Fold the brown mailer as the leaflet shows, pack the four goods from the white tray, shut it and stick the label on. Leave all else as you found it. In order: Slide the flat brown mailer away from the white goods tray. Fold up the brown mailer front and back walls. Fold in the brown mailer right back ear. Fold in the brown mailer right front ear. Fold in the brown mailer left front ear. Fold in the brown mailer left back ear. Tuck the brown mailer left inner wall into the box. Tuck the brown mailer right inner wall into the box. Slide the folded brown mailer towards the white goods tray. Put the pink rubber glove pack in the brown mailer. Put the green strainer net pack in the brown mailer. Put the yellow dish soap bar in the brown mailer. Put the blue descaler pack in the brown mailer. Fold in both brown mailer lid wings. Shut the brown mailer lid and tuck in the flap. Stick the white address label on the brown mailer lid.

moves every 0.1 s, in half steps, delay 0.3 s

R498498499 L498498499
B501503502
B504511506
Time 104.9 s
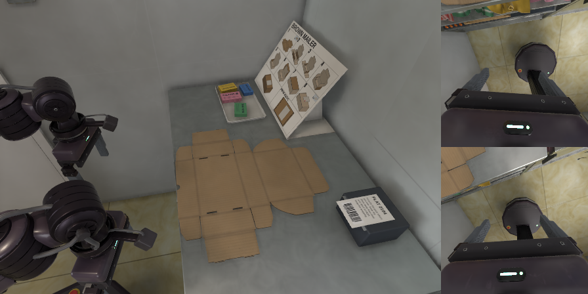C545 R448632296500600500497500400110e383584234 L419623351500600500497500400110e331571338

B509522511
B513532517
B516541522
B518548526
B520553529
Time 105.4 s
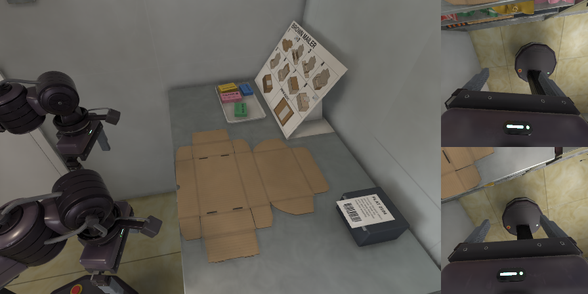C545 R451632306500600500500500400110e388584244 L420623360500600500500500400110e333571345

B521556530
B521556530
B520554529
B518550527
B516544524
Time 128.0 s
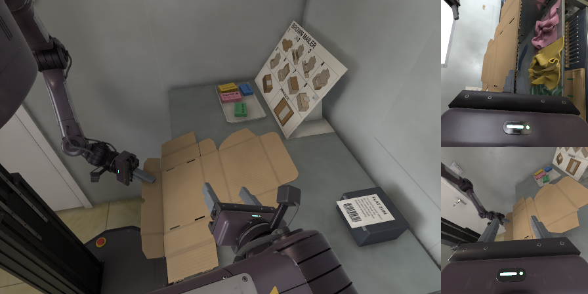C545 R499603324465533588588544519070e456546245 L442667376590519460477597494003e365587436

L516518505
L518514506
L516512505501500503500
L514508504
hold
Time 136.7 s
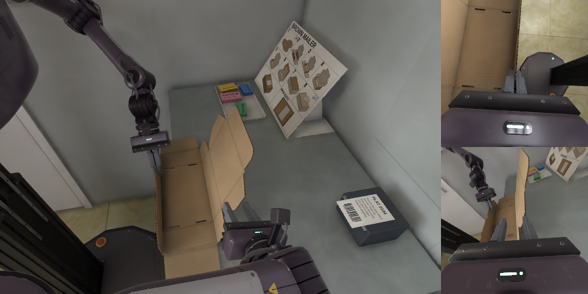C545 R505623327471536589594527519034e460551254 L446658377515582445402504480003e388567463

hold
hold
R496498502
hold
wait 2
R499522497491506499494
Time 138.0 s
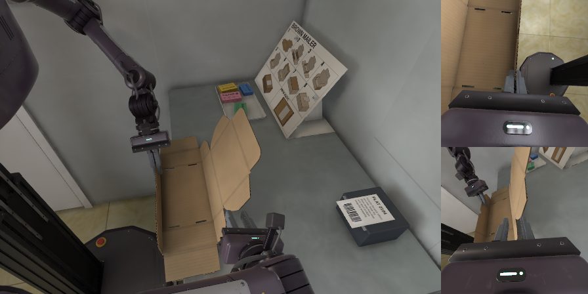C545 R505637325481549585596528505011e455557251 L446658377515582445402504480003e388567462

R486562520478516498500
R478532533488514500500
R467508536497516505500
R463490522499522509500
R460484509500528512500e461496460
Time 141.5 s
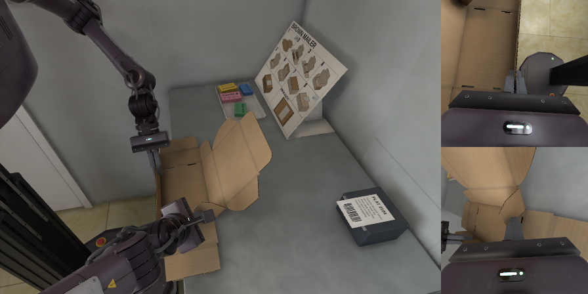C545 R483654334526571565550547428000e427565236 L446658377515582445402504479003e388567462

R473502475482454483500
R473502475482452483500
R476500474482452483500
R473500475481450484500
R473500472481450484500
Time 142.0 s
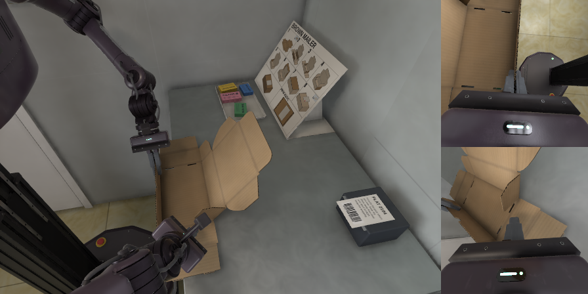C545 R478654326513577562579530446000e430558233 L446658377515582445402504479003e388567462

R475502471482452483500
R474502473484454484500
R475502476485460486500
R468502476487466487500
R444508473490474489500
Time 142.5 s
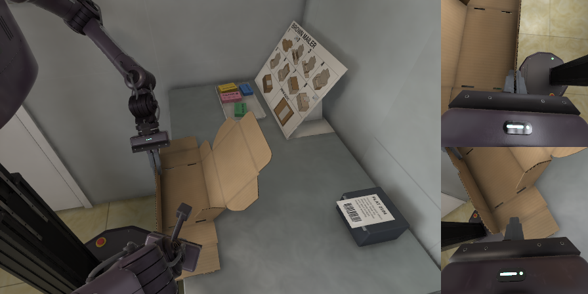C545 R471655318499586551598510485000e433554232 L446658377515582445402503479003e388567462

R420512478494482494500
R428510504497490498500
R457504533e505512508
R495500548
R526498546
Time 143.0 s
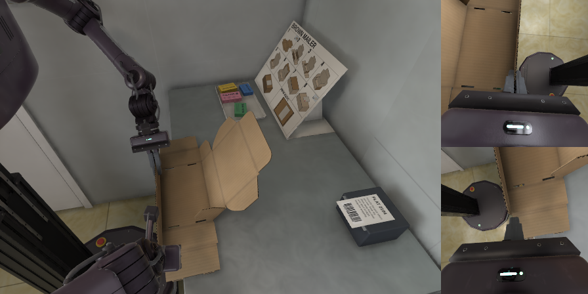C545 R457657312495590542599500511000e430551229 L446658377515582445402504479003e388567462

R544498540
R552496538
R545496546
R533496554
R513496564
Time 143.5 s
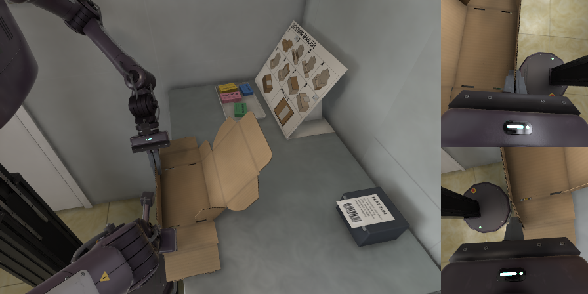C545 R460657323495591542599500511000e436558236 L446658377515582445402503479003e388567462

R493498563
R474498555
R463500543
R464500530
R475500515
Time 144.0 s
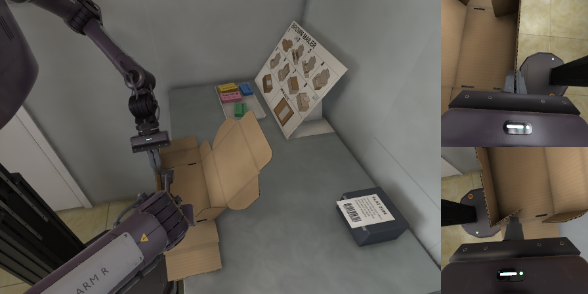C545 R464656340495591542599500511000e441566246 L446658377515582445402504479003e388567462

R496500495
R517498480
R533496461
R537492450500500500514
R529478447504500500511
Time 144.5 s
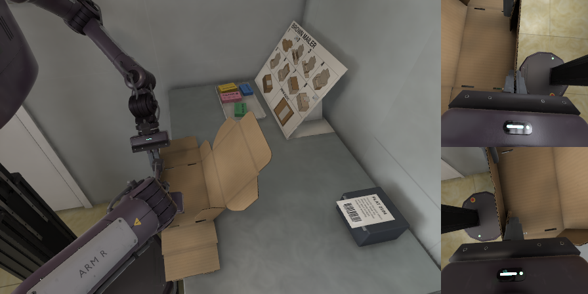C545 R461656343495591542599500511000e441567246 L446658377515582445402504480003e388567462

R519464456512498500540
R511450481520494502540
R510440506526494504540
R511446513524494503540
R507460511520496502540
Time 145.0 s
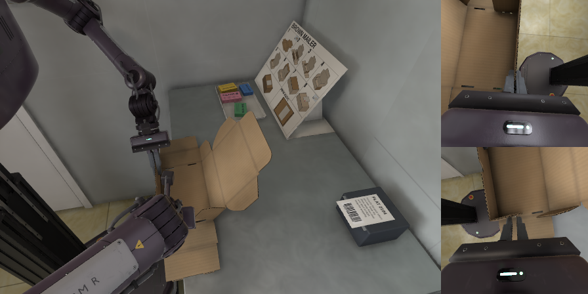C545 R468649332493587549599500513014e439559238 L446658377515582445402504479003e388567462

R502478508511498502536
hold
hold
hold
hold
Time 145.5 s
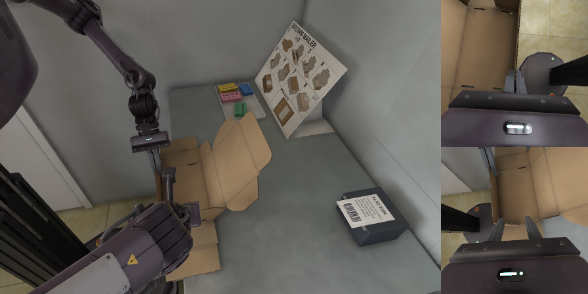C545 R470640334490579561599500516051e438556235 L446658377515582445402504479003e388567462

hold
hold
R498498499
R499500497
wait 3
R501506510503500499507e509504508
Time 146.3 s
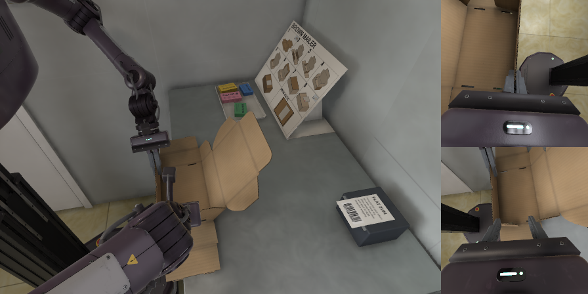C545 R470640334490579561599500516060e438556235 L446658377515582445402504479003e388567462

R507514520506498501521
R511524532508498502500
R513532540509498501535
R516534544511498502500
R516534544511498502521
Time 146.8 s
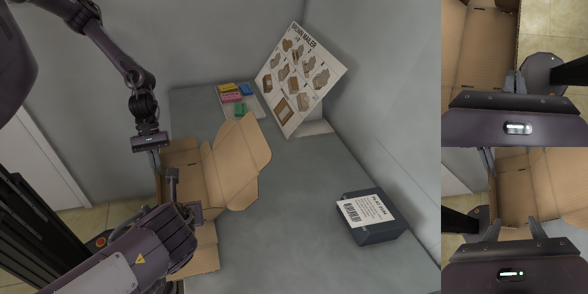C545 R472644338489576563599500517073e440559239 L446658377515582445402504479003e388567462

R514534543511498502500
R511534539509498501500
R506532529505498499500
R498530520503500499500
R493526512
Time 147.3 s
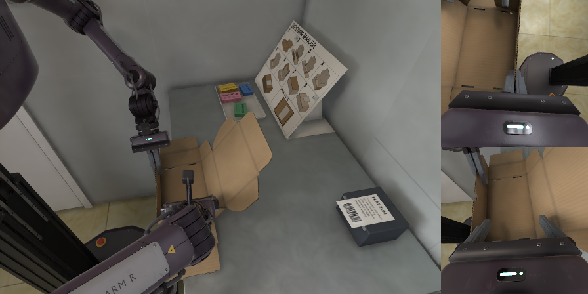C545 R476654351486569571598500520108e444568250 L446658377515582445402504479003e388567462

R488524509500500500485
R482524503
R474524501500498504470
R470528499
R469532498498500508460
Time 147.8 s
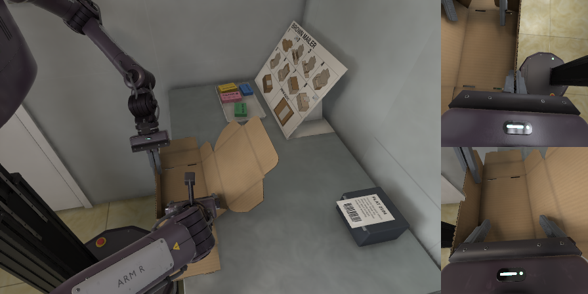C545 R475658353489569572598496519108e444571253 L446657377515582445402504479003e388567463

R476530493498502511468
R481526493501500510475
R486524496
R487522499
hold
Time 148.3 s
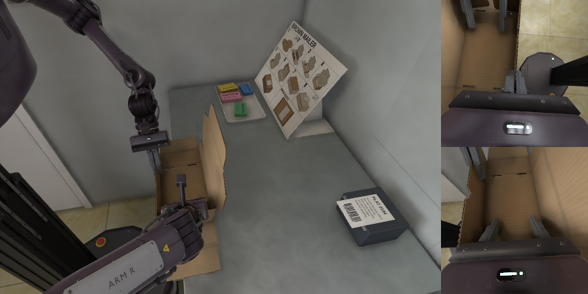C545 R471662353487570570598498520056e442573253 L446658377515582445402504479003e388567462

hold
hold
L500500500500500500500
hold
hold
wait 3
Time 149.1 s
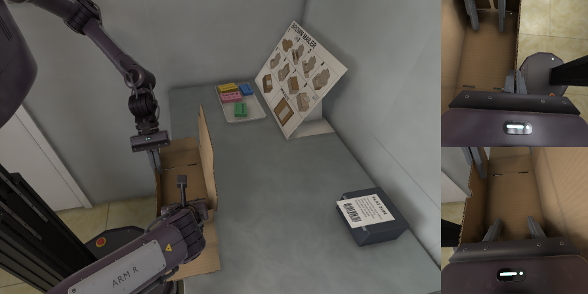C545 R470662353486570570598499520056e442573254 L446657377515582445402504479003e388567463

hold
hold
L500500500500500500521
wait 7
L497496501
L494482510
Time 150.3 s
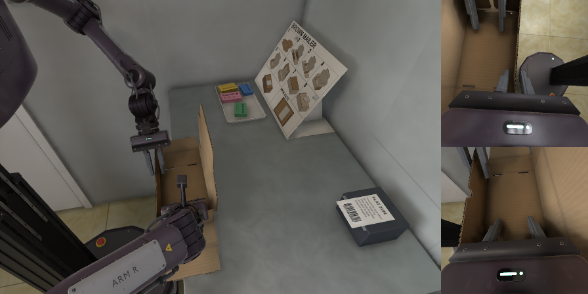C545 R470662353486570570598499520056e442573254 L446658377515582445402504479024e388567463

L490468524500500500497
L484452542502498501507
L477448554505496503490
L465472558514492508500
L457504556519490511480
L468534546517492510500
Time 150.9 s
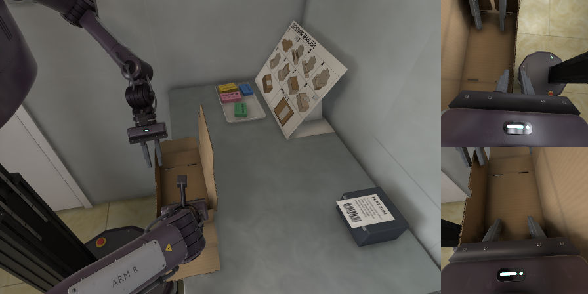C545 R470662353486570570598499520056e442573254 L443648386515583447403503478021e383557469

L488550535513494505500
L510554534510496506500
L543524514502498501500
L558508500
L561500488
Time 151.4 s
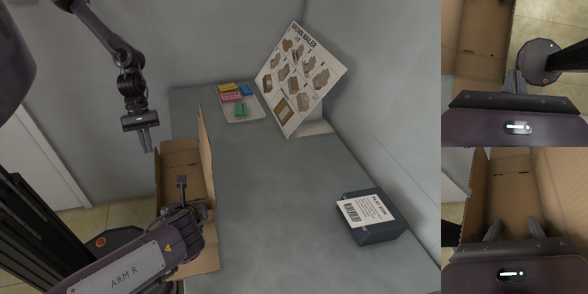C545 R470662353486570570598500520056e442573254 L437655397512590459404500472000e381556470

L559496472
L550496460
L533498445
L515500439
L496500440
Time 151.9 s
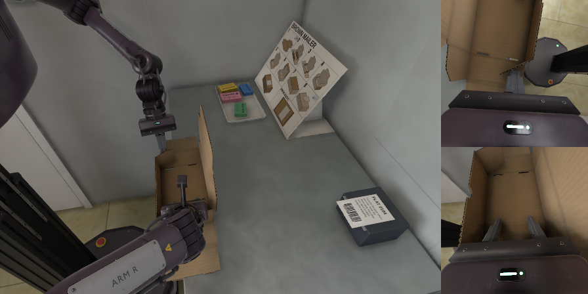C545 R470662353486570570598500520056e442573254 L452656394512590459404499471000e391564464

L482500448
L479500462
L485500479
L500500504
L510498529
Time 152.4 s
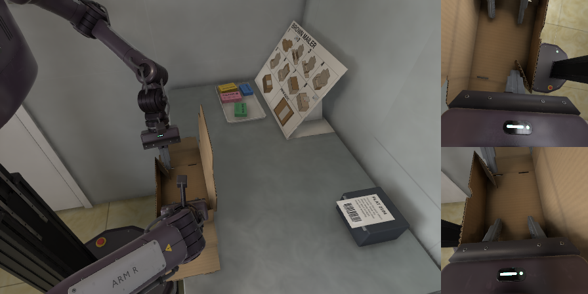C545 R470662353486570570598500520056e442573254 L452656379512590459404500471000e394570459

L516494556
L514490571500498500500e493466528
L511488574495494501500
L512490570487488502500
L520494563479482504500
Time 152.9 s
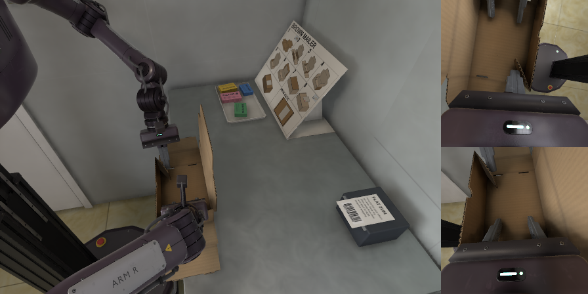C545 R470662353486570570598500520056e442573254 L454655389512590459404500471000e393565463

L532496556476478505500
L539498551475476503500
L543500549474476505500
L555500549476476505500
L572502543479478504500
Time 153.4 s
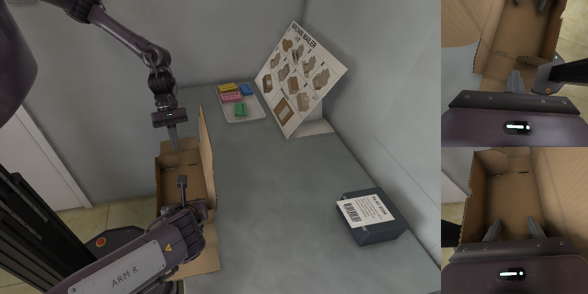C545 R470662353486570570598500520056e442573254 L460653404517583447410491457000e388560467

L582506530481482505500
L581508513486486503500
L548512478493490503500
L512514449498490503500
L484510453497482505500
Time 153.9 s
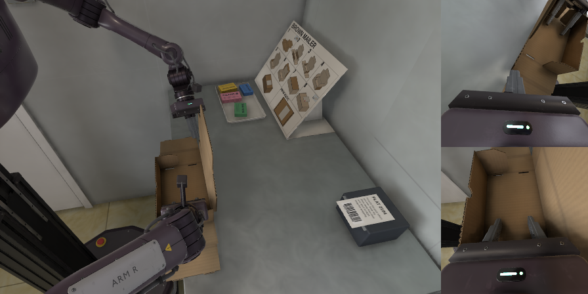C545 R470662353486570570598500520056e442573253 L481655416526571434421476443000e399565462

L471502471495474509500
L465498481496468511500
L466498482495466513500
L469498482493466512500
L473498479491468511500
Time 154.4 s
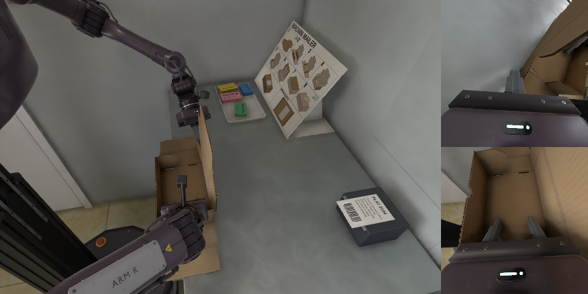C545 R470662353486570570598500520056e442573254 L478657407532570437433470432000e391569461

L476498478491466511500e463498503
L478498478491466511500
L481498477491466511500
L485500475491468511500
L490500466492472509500
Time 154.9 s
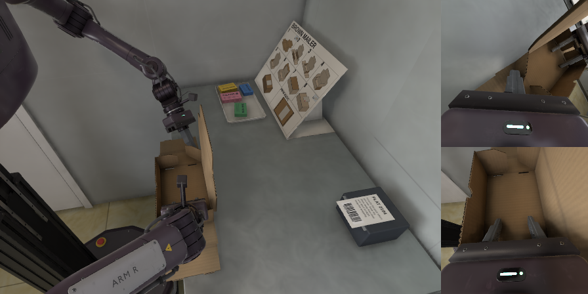C545 R470662353486570570598500520056e442573254 L471656401544570444462458418000e379569462

L497500459494478506500
L508500447496488502500
L522500441
L533500452
L537500469
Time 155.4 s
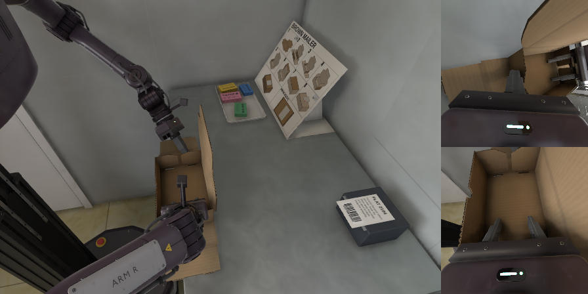C545 R470662353486570570598500520056e442573254 L469656393552571452488450414000e374573457

L535500481
L523500488
L510500494
L504498498
hold
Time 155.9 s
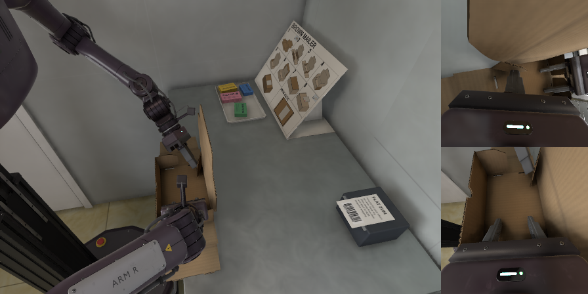C545 R470662353486570570598500520056e442573254 L478657383552570451488450414000e380579451

L501498498500500500500
hold
L496500502
L484500511
L470500524
L457498537
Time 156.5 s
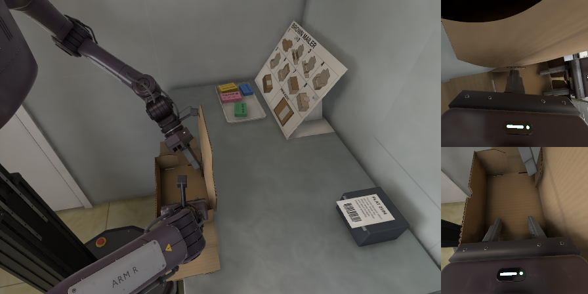C545 R470662353486570570598500520056e442573254 L478656383552570451488450414000e380579451

L453498551502500501514
L459500564505496499507
L464500572510490494519
L452496565523482488500
L438492556535474484527e443456517
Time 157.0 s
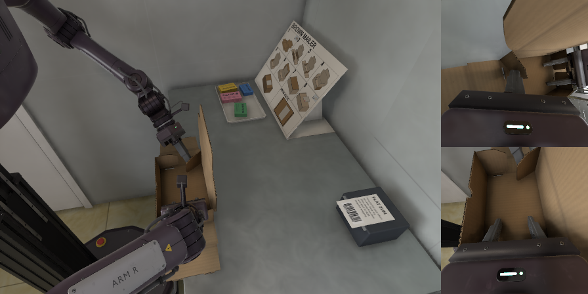C545 R470662353486570570598500520056e442573254 L468656392552571452489451414000e372571458

L430490551541470482500
L430490551542468481531
L427492552539470481500
L426498549536472482508
L425516539528478480500
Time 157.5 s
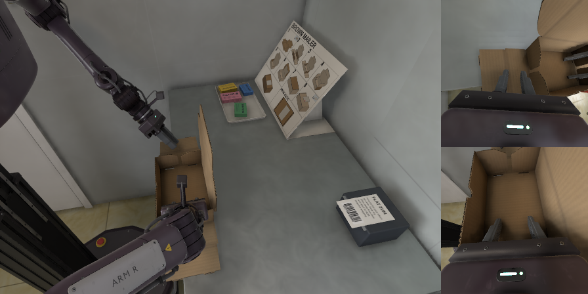C545 R470662353486570570598500520056e442573254 L451654410569571489505480402047e357562461

L429540530518486481500
L448562518512492484500
L471572510504496489500
L491566504501500494500
L502550501
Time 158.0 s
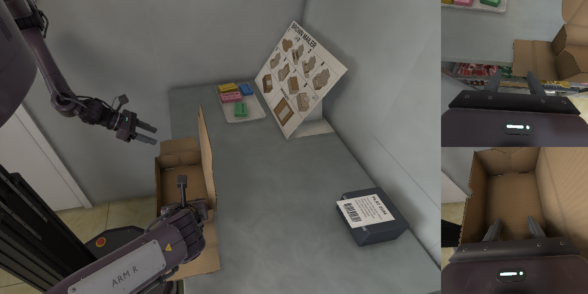C545 R470662353486570570598500520056e442573254 L434659420579559516520499402055e346568450

L503526499
hold
hold
hold
hold
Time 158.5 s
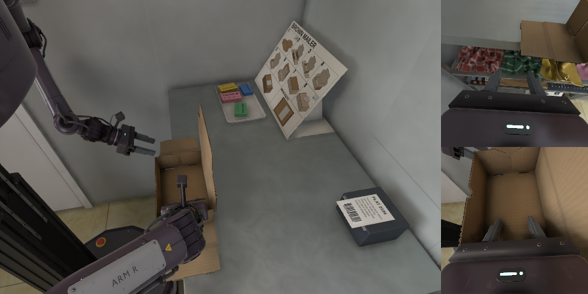C545 R470662353486570570598500520056e442573254 L432672421581556517520500402055e347574444

L501500498
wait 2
L515498502
L530498504
L546496509
L549492511e525506513
L541470506500500504500
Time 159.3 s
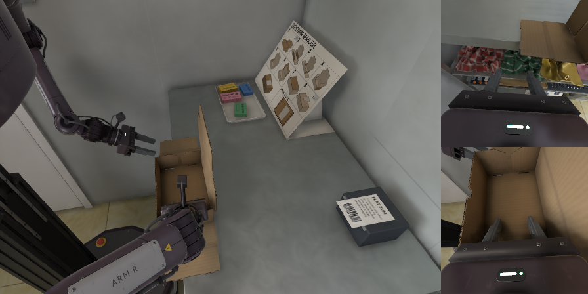C545 R470662353486570570598500520056e442573254 L435672421581556517520500402055e348575444

L523446497499500506500
L510432492498500508500
L505428487498500508500
L508428479499500509500
L509432470498500511500
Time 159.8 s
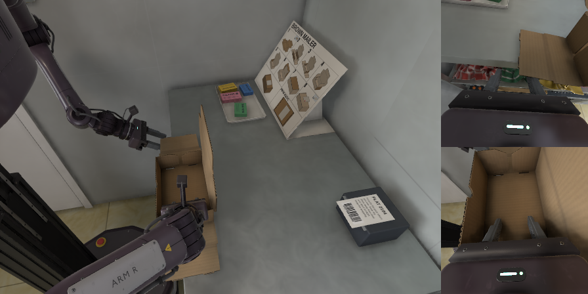C545 R470662353486570570598500519056e442573254 L444662422579560516520500402055e351571451

L511438462497500510500
L512444453497498510500
L514454445498498508500
L515464437499500506500
L518474431500500504500e505550449
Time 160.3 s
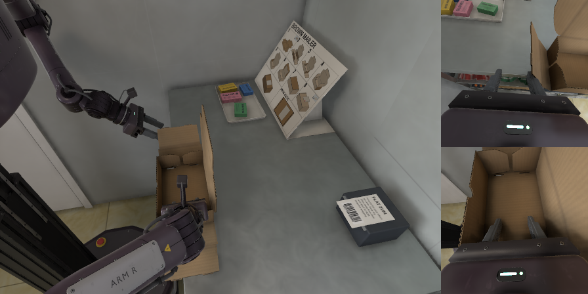C545 R470662353487570571598500519056e442573254 L446645413572567515520500402055e350566455

L520484428500498504500e511558439
L521496433498498503500e513556435
L524506440498500503500
L526518441495500504500
L526528453495500504500
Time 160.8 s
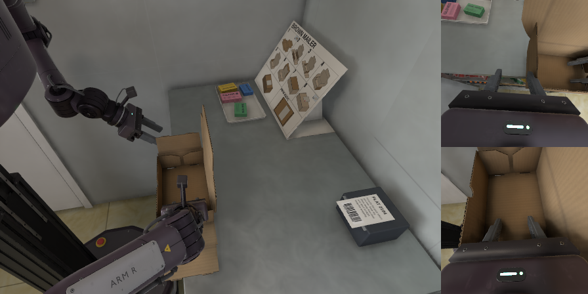C545 R470662353487569571598500518056e442573254 L449639398569571515520501402054e351579441

L524536468498500503500
L524540484498500503500
L528540496498500503500
L534538502
L539534505
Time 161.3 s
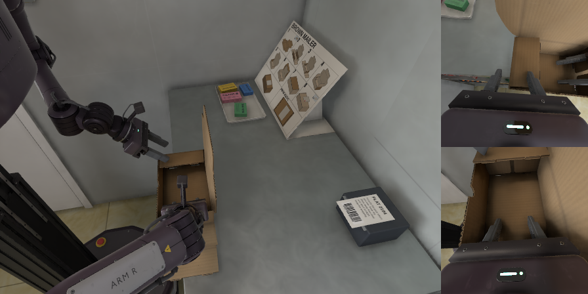C545 R470662353487570571598500519056e442573254 L456647386566574514520500402055e356587430

L540530507
L539530509
L539526512
L533520511
L524514507
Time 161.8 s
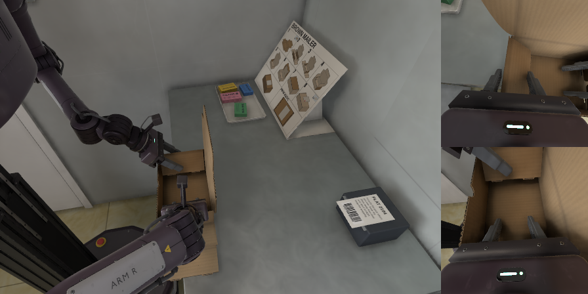C545 R470662353487570571598500519056e442573254 L466655387566574513520500402055e363590427

L511506504
hold
hold
L501500505500500500489
L502500508500502500467
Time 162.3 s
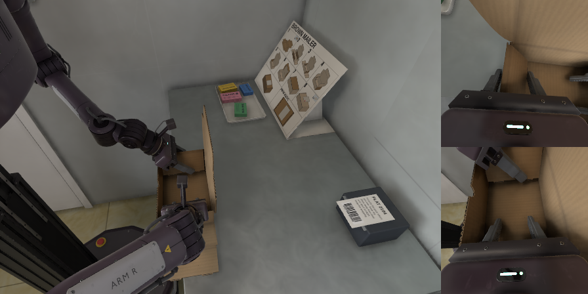C545 R470662353487570571598500519056e442573254 L472659388565575513520500402055e366591426

L500498512501504498500
L500498516501504498460
L499496518501502498460
L496498514500502500466
L498498508
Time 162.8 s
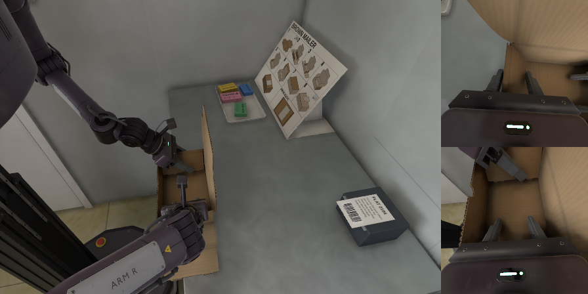C545 R470662353487570571598499519056e442573254 L472659390566575511517500401034e365591428

L499500502
L498498496
L498496496
hold
L498494496
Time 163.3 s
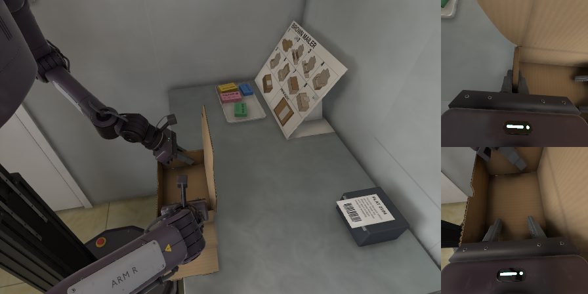C545 R470662353487570570598500519056e442573254 L472658392566575511517500401009e364590430

hold
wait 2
L500500496498502499508
L500504496
L500510496
L499516495
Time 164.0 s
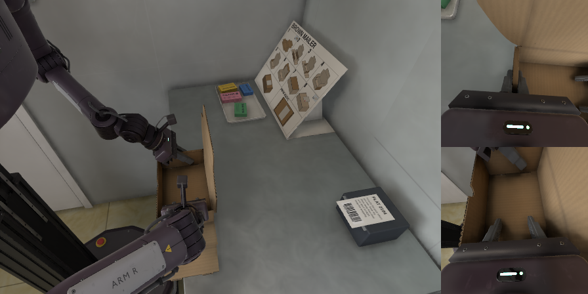C545 R470662353486569571598499519056e442573254 L472658392566575511517500401009e365590430

L499524497
L498530496499502502508
L498530496
L498528496
L498528496
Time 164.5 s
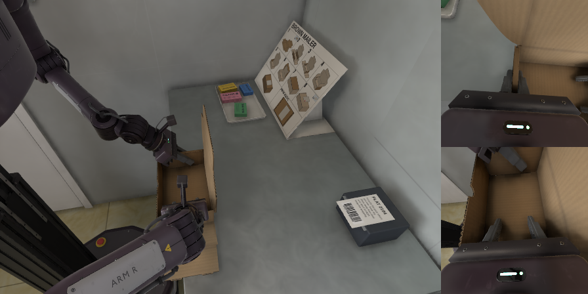C545 R470662353487570571598499519056e442573254 L472660392566574511517500401010e365590429

hold
hold
hold
R492506490 L499518497499502497490e504500505
R494488483 L499512497
